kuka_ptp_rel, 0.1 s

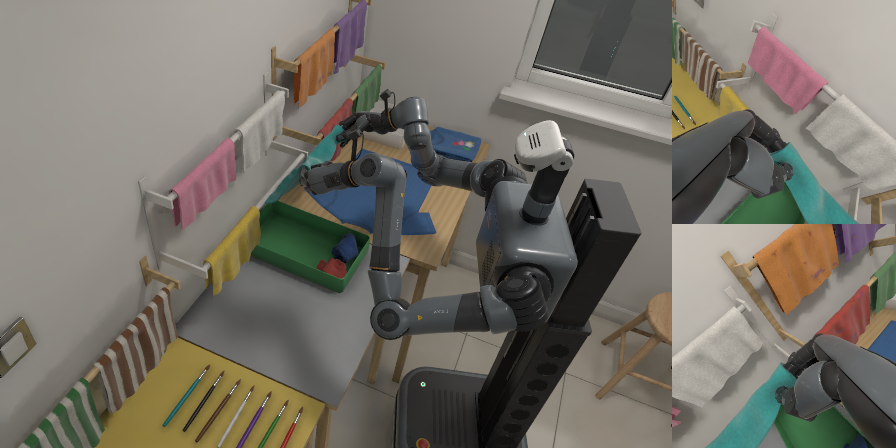R joints 33 48 1 138 31 -110 129, 549 -268 451, 74 47 -48, 38 -88 -27, 0, tips 17 45 120, 24 58 124, 6 58 124, -13 54 121. L joints 63 13 -32 109 21 -96 125, 601 -99 457, 36 -81 -47, -81 -52 27, 0, tips 17 -44 120, 24 -58 124, 6 -56 124, -13 -52 121. Torso joints 618. Base. Camera 465 1039 1346, 4 -73 -68, -99 -12 7

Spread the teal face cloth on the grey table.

R: PTP_REL {A1 3.99, A2 4.21, A3 -0.14, A4 -1.23, A5 6.94, A6 -1.51, A7 3.27}
L: PTP_REL {A1 2.84, A2 0.48, A3 1.78, A4 -0.70, A5 3.56, A6 -2.63, A7 0.36}
